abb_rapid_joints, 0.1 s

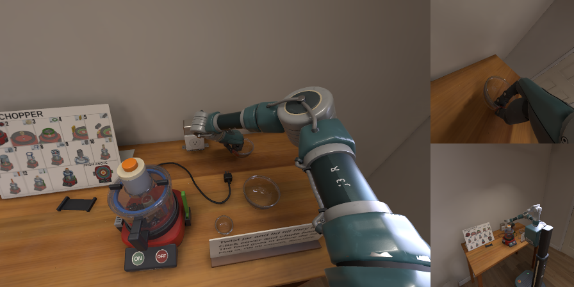R joints 99 15 -125 71 -106 95 -44, 640 -171 52, 4 -17 -98, 17 -97 18, 0, tips 16 36 125, 27 48 125, 9 52 124, -10 43 56, -22 42 51. Torso joints 687. Base. Camera 137 -15 555, 74 -11 -67, -15 -99 0
MoveAbsJ [98.7,15.4,-124.7,71.1,-105.6,95.2,-44.4], vmax, fine, tool0;
g_MoveTo 0.0;
Set_thumb [15.5,36.3,124.9];
Set_index [26.6,48.2,125.1];
Set_middle [8.8,51.9,124.4];
Set_ring [-9.7,43.2,55.6];
Set_little [-22.0,42.0,51.0];
Set_torso [686.7];
Set_base [0.0,0.0,0.0];

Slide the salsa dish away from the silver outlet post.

MoveAbsJ [98.6,15.4,-124.7,71.1,-105.6,95.2,-44.3], vmax, fine, tool0;
Set_thumb [18.6,65.1,112.7];
Set_index [19.7,35.7,119.6];
Set_middle [4.8,40.9,119.4];
Set_ring [-9.8,43.5,55.4];
Set_little [-21.5,41.1,51.3];
Set_base [-0.1,-0.1,0.0];
